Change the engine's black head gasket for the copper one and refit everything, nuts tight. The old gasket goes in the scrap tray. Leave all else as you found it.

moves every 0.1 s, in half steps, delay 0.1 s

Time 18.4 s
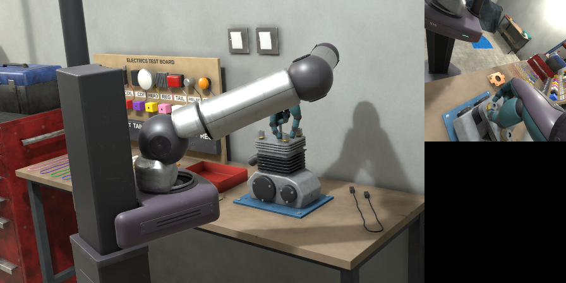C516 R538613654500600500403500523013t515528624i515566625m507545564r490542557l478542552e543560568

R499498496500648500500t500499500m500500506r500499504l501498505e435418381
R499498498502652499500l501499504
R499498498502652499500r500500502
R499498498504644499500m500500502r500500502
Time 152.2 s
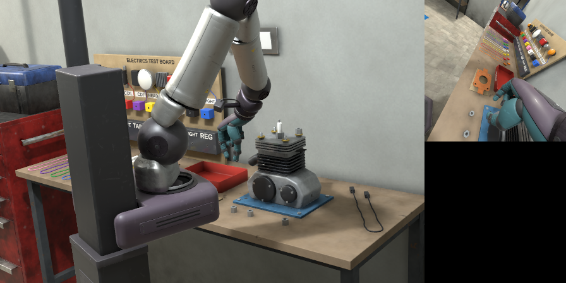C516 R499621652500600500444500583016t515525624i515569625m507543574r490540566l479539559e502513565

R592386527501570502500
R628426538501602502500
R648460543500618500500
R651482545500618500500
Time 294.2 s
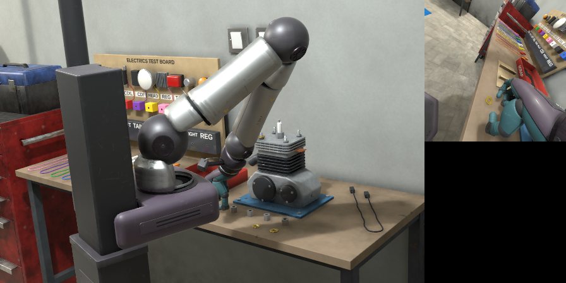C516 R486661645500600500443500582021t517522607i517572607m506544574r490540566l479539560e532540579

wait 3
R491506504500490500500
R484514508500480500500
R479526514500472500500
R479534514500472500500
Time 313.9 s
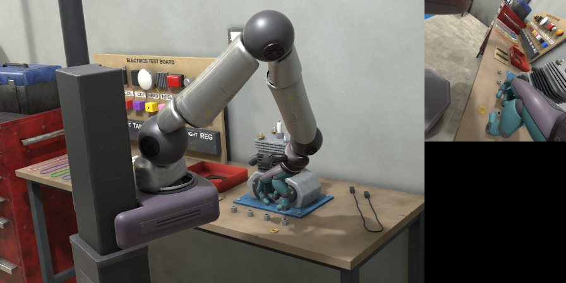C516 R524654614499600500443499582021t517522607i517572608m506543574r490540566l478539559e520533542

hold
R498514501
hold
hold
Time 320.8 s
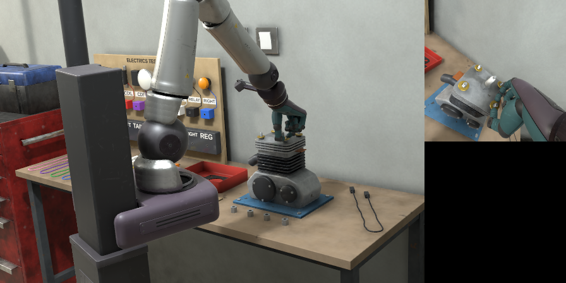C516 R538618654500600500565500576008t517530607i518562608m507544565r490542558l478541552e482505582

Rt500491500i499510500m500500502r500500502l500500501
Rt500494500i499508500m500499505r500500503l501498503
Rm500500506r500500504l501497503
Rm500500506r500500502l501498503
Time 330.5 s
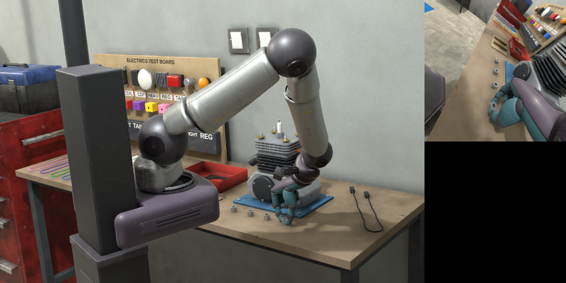C516 R532663624500600500444500583005t515533624i516560625m507544566r490541558l478541553e532543551

R498460499
R498436501500498500500t501510497m500501499r500501499l500501499
R498406501500496500500
R500372500500494500500
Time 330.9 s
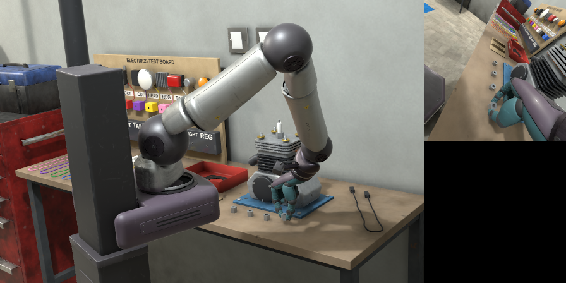C516 R532659624500600500444500583005t515533624i516560625m507544564r490541557l478541551e529540550

R498346499500492500500r499501499
R498332499500490500500
R497326505500490500500
R500326516500490500500
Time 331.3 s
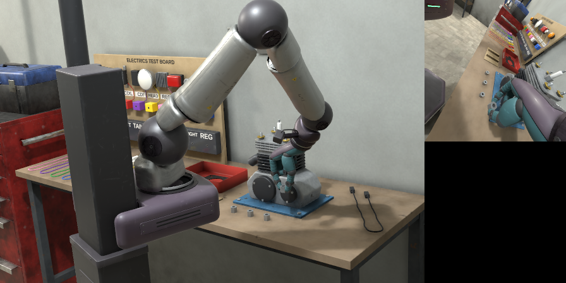C516 R532637624500600500440500580005t515533624i516560625m507545563r490542556l478542551e516526549

R505344536500476500500
R507374556501450502500
R513414579501422502500
R516450599499404502500
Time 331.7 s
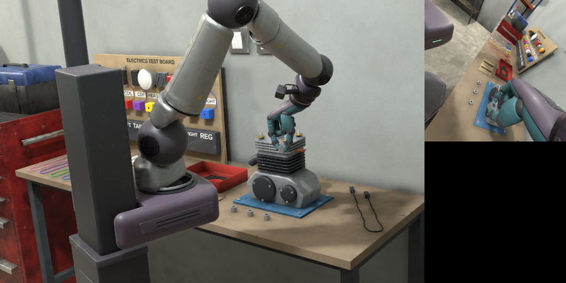C516 R533611628501600500432500573005t515533624i516560625m507545563r489543556l478542551e505517552

R519476611498398501500
R518494615498398501500
R514506600500412500500
R509520574500438500500
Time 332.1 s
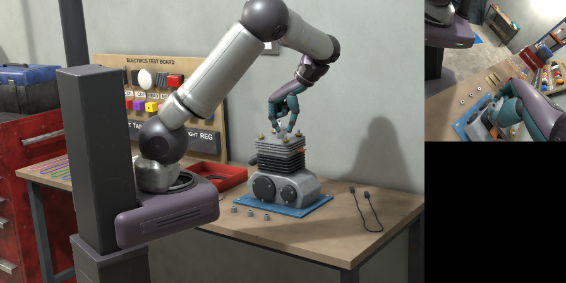C516 R536605644500600500404500527005t515533624i516560625m507545563r489543556l478542551e523528567

R505524542500464500500
R501518518
hold
hold
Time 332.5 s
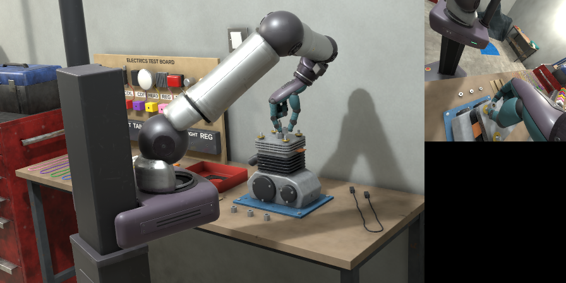C516 R537608654499600500400499499005t515533624i516560625m507545563r489543556l478542551e530537580

hold
R499506498
R499512498
R499516498
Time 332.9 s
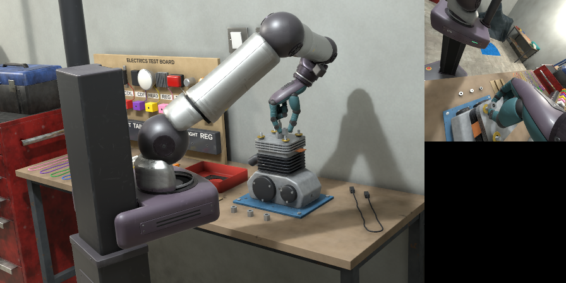C516 R537609654500600500400500499005t515533624i516560625m507545563r489543556l478542551e530537581

R499516498
hold
hold
hold
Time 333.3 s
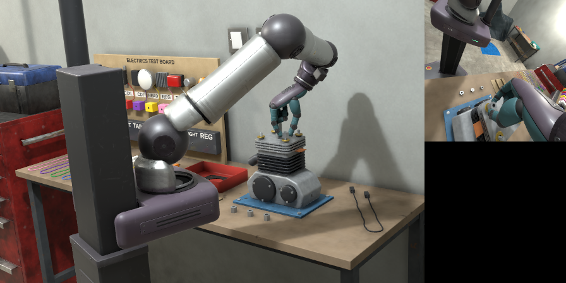C516 R538612654499600500400499499005t516533624i516560625m507545563r489543556l478542551e531538581

hold
R498500499499544498500t502515495i501486495
R498500499499588498500t503518494i502484494
R499498498499626498500i502484494
R499498498502640499500
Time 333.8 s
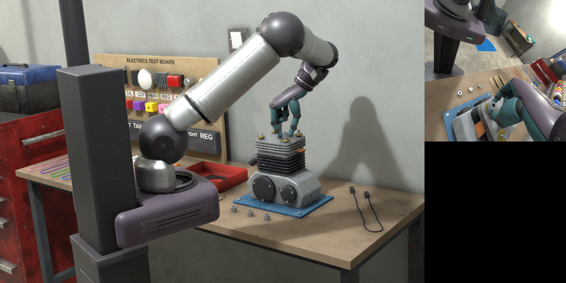C516 R538612654500600499401500516004t516533624i516559624m507545563r489543556l478542551e529536577

R499498498502644501500
R499498498502644501500
R499498498502644499500
R499500498500644500500
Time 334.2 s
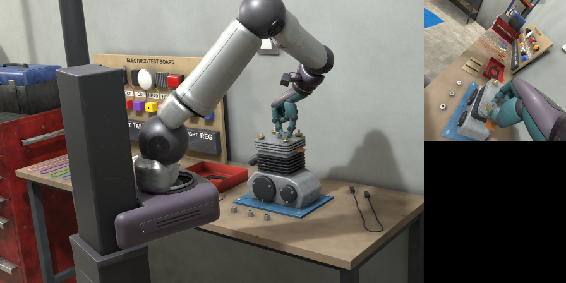C516 R538612654500600500440500580004t516533624i516559624m507545563r489543556l478542551e517523566

R499500498500642500500
R499500496500636500500
R499500496501616498500
R498498499501594498500
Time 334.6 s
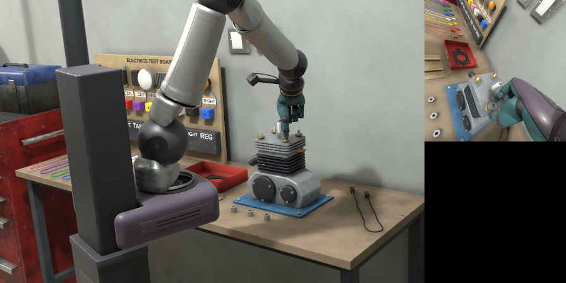C516 R538612654499600499514501599004t516533624i516559624m507545563r489543556l478542551e495510568

R498498499501574498500
R498500499499564498500e432486547
R498500499499560498500
R498500499499558498500
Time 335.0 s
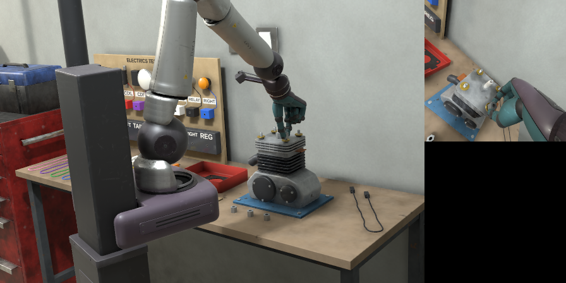C516 R538612654499600500558501582004t516533624i516559624m507545563r489543556l478542551e480504578

R498498499500558500500
R498498499500556500500
R498498499499558498500
R499498498499560498500
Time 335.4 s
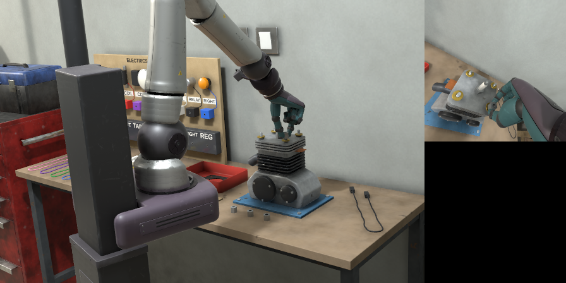C516 R538612654499600500580501560004t515533624i516560625m507545563r489543556l478542551e472504584

R499500498499576498500e490504540
R499498498498596499500
R499498498497618497500
R500498500497632497500
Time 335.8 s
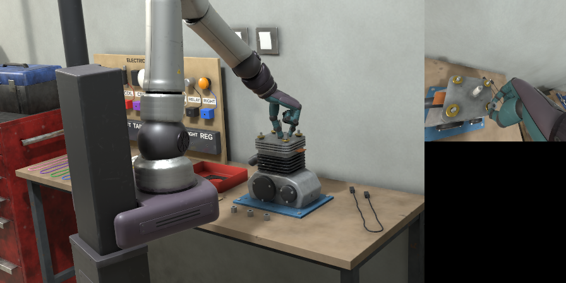C516 R538612654498600501597501525004t515534624i516560625m507545563r489543556l478542551e469504590

R498498501497640497500
R498498499498644499500
R498498499498646499500
R498498499498646501500
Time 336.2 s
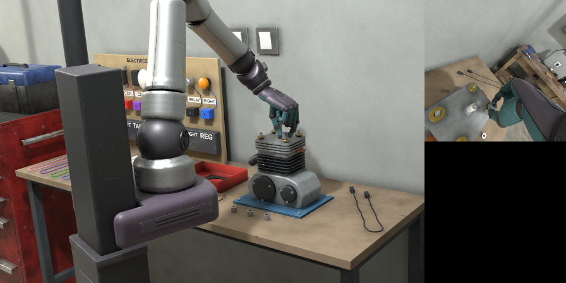C516 R538612654500600501588501453004t515533624i516560625m507545563r489543556l478542551e471508604

R498498501498646501500
R498498501498644501500
R498498501496616501500
R498498501498574501500
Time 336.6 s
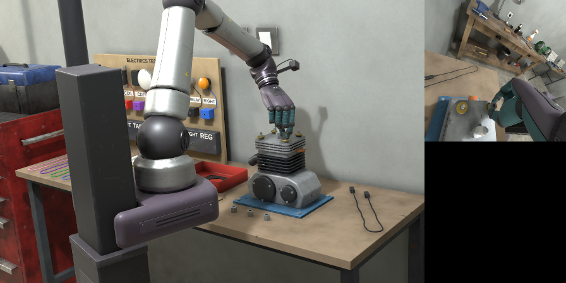C516 R537612654501600501528501404004t515534624i516560625m507545563r489543556l478542551e477517620

R498498499499534502500
hold
hold
hold
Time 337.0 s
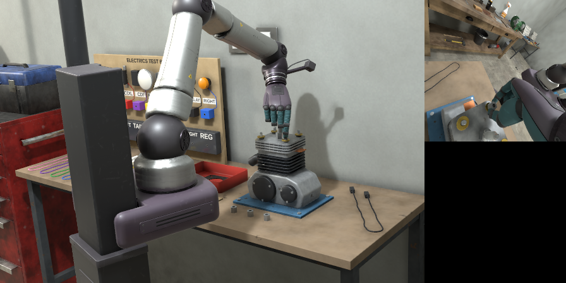C516 R537612654500600500496500400004t516534624i516560625m507545563r489543556l478542551e481521624

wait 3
R499498496
Rt502518493
hold
hold
Rt501512496i502488496
R501498498500498500500t500504499i500496499
R501498498500492500500t500499500i500501500
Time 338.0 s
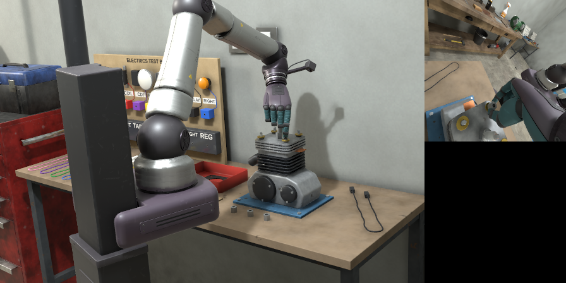C516 R537612654500600500496500400004t516534624i516560625m507545563r489543556l478542551e481521624

R499498498500478500500t500497500i500503500
R499500496500440500500t500496500i500504500
R499500496502400499500
R499498496502368499500t500497500m500500502r500499502l500499501
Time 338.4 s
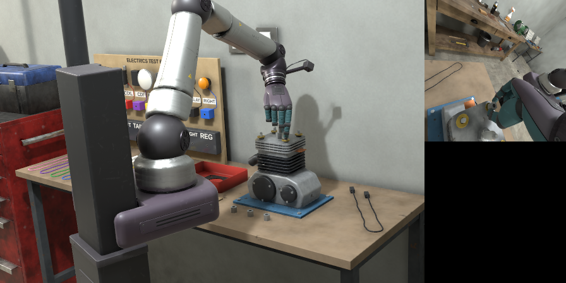C516 R537612654500600500507500400009t516530624i516563625m507545563r489543556l478542551e480520623

R499496496502354499500t500497500i500502500m500499506r500499504l501498503
R499496498499348498500i500502500m500500506l501498506
R499498498499346498500m500500503r500499506l500499504
R499498498499346498500m500498504l500500502
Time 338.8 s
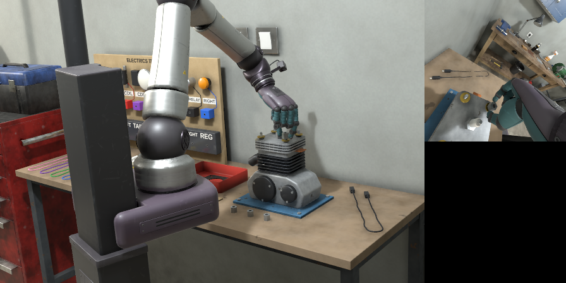C516 R538612654499600500573501431013t515527624i516566625m507544568r490541559l478540554e472511611

R498498499500350500500m500499504r500499505l500500502
R498498499500368500500i500501500m499499504r500500502
R498498499502390499500r500500502
R499498496502406499500m500501502l501500502
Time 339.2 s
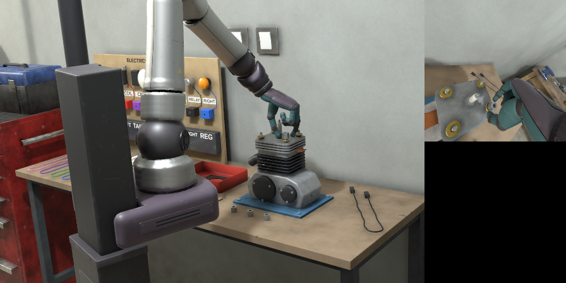C516 R538612654499600499600501506014t515526624i516567625m507543572r490540565l478540557e469505594

R499498496502418499500
R501498496502428499500
R501498498502436499500l500499501
R501498498502442499500
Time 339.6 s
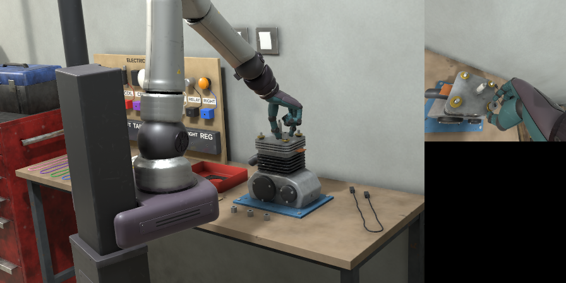C516 R537612654499600499585501552015t515526624i516568625m507544574r490540566l479540559e471504586

R501496498501444498500
R501498498501444498500e544506462
R501498498502438499500
R501498498502432499500e563514456
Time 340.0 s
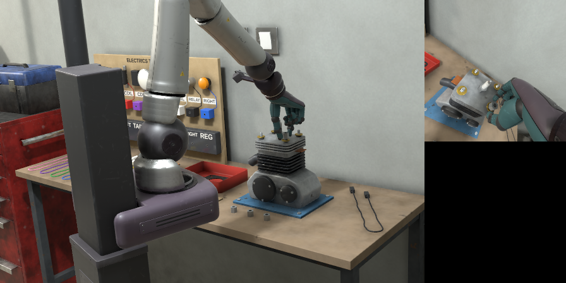C516 R537612654500600499565501576015t515526624i516568625m507544574r490540566l478539560e477504580

R500498500502426501500
R500496500502422499500
R500496500502404499500
R499496498502382499500
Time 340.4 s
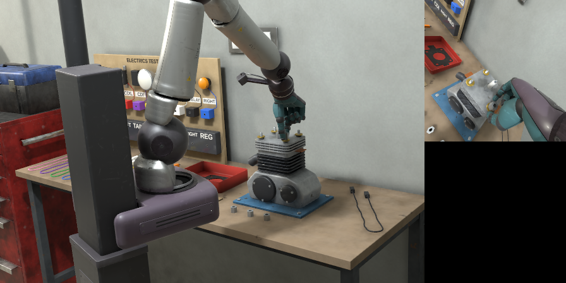C516 R537612654500600499532501595015t515526624i516568625m507544574r490540566l478539560e487506573

R501496498502362501500
R501498498502352501500
R501500496500348500500
R499502496500350500500t500502500i500498500
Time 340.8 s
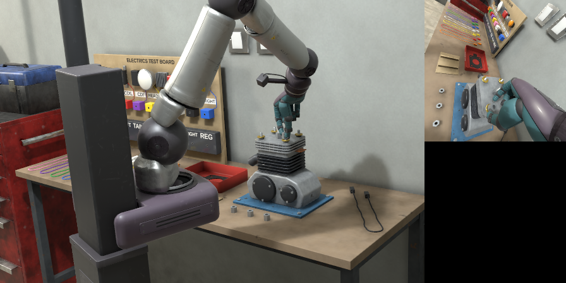C516 R537611654500600500465500594015t515526624i516568625m507544574r490540566l478539560e507516567

R499502496500386500500t500503501i500492501
R499502496498432501500i500497500
R499500496498478501500t500503501i500495500
R497498497498506501500t500505500i500497500
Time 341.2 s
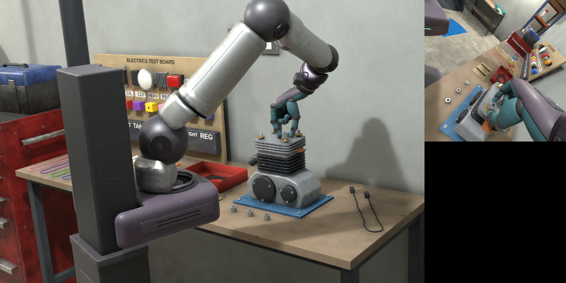C516 R538612654500600501414500551010t515529625i516563626m507544574r490540566l478539560e522528572

R498498499500550500500t500503499i500496499
R499500498500592500500t499503500i500498500
R498500499500628500500t500507498i501493498m500500499l501500499
R499500498500646500500t502515496i502487496m500500497r500500497l501500497
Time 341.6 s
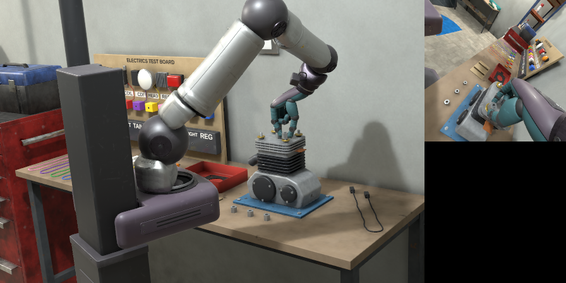C516 R538612654500600500424500565007t515531625i516561625m507544574r490540566l478539560e519525570

R499500498500652500500t504518494i503483494
R499500496500652500500t503515495i502487495m500500497r500500497l501500497
R499500496499632498500t503513496i501490496m500500497r500500497l501501497
R499500496499608498500t503511497i501491497m500500497
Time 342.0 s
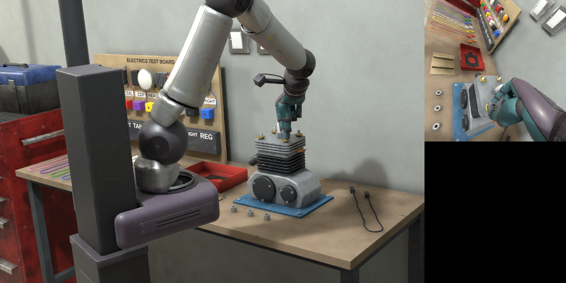C516 R538612654499600499494501600004t514533624i516559625m507544571r490540563l479539557e499511568

R499500496501586498500i502489497m500500497r500500497l500500498
R499500496501574498500t503514495i502486495m500500497r500501497l500500498
R497498497501568498500m500500497l500500498
R498498499500564500500t503513496i502487496m500500497r500501497l500501498e439490543
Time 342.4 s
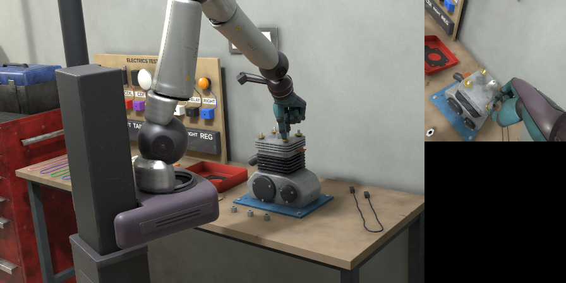C516 R538612654500600499547501588004t515533624i516560625m507544568r490540560l479539554e483505576

R498498499500560500500t502514496i502486495m500500497
R498498499500558500500t503516495i503483494m500500497r500501498l500501499
R498498499499556498500m500501498l500501499
R498498499499558498500t503515495i503485495r500501499l500501499
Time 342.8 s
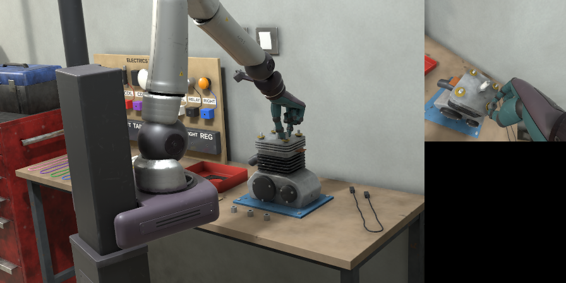C516 R538612654499600500574501567004t515533624i516560625m507544564r490541557l478541552e474504583

R498498499499568498500t503514496r500501499
R499498498499580498500t503513496i502486495
R499498498499592498500t503512496
R499498498499610498500i501487496e497516567
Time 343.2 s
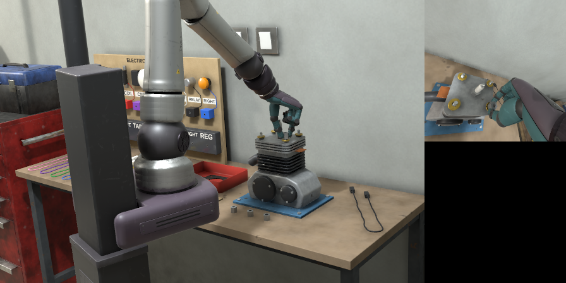C516 R538612654499600500593501538004t515534624i516561625m507545563r490542556l478541551e468504589

R499498498498628499500t502511497
R499498498498644499500t502512496
R498498499498650499500
R498498499498654499500t502512497i502490497
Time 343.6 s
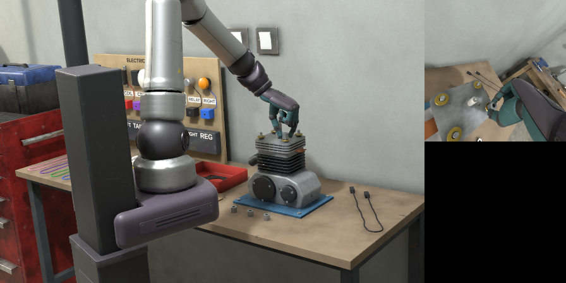C516 R538612654499600501597501474005t516533624i516560625m507545563r490543556l478542551e468507601

R498498499498654499500t502511497
R498498501498654501500i501491497
R498500501498650501500t502510497i501492497
R498498501498614501500t502509498i501493498
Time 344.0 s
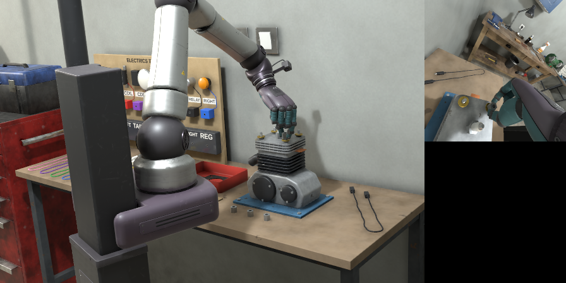C516 R538612654500600501545501411005t515532624i516560625m507545563r490543556l478542551e473516618

R498498501499570502500
Rt503511497i502490497
Rt502510497i501490497
R499498498500502500500t502508497i501491497
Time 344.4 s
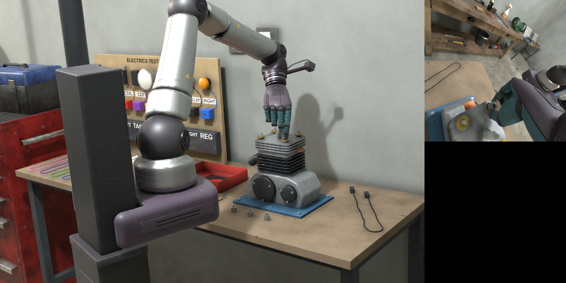C516 R537612654500600500497500400005t515533624i516561626m507545563r490543556l478542551e478522626

Rt502507498i501492498
Rt501504499i501495499
Rt500501500i500499500
R499498496500496500500t500499500i500502500
R499500496500492500500t500497500i500504500
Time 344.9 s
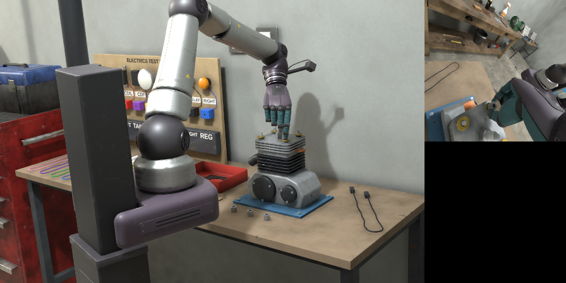C516 R537612654500600500496500400006t516532624i516561626m507545563r490543556l478542551e478522626

R499500496500474500500t500494500i500506500m500500502r500499502l500499501
R499500496500436500500t500494500m500501504r500497503
R499498498500398500500t500496500m499500506r500498506l501498505
R499498496500370500500m499500506l501499504
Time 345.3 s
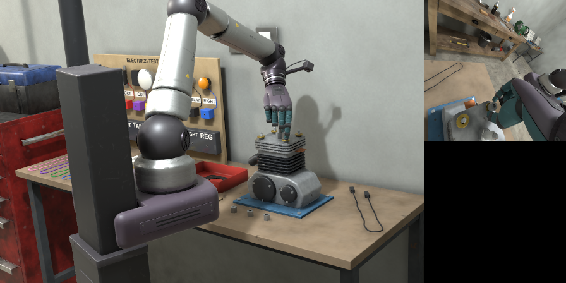C516 R538612654500600500508500400014t515527624i516567626m507545565r490541557l478541552e477521625

R499496496500360500500r500500503
R499498498500356500500r500500502l500500502
R499498498500356500500m500500502r500500502
R499500498500356500500r500500502l500500502
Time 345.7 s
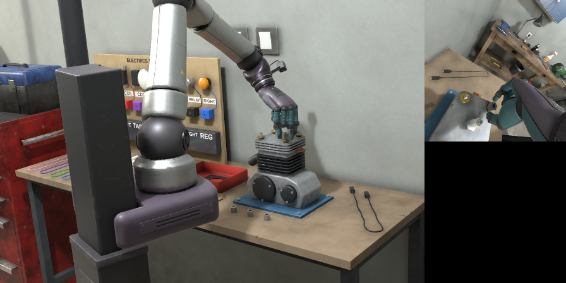C516 R538612654500600500572500431016t515526624i516568626m506545570r490540562l479540556e470512613

R498498499502360499500r500500502
R497498497502370499500m500499501r500500502l500500502
R498498499502380499500
R499498496502398499500m500499501
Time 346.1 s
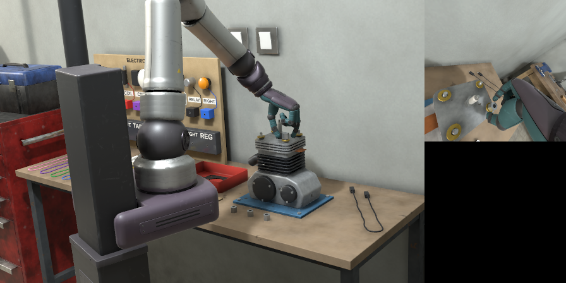C516 R538612654499600500600501500016t515525624i516568626m506545572r490540565l478539558e468506596

R499498498502418499500m500500501l501500501
R501498496501434498500m500500501
R501498498501442498500m500500501
R501498498502446499500
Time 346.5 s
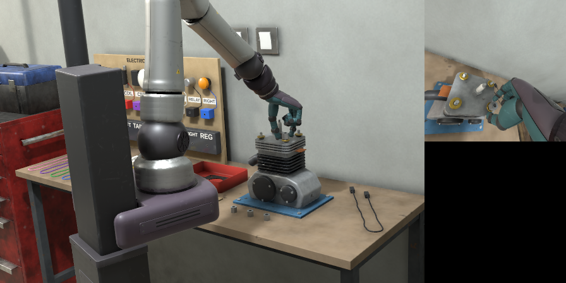C516 R537612654499600499587501549016t515525624i516568626m506544573r490540566l479539559e469504588

R501496498502446499500
R501496498502446499500
R501498498502444499500e546504463
R501498498502444499500
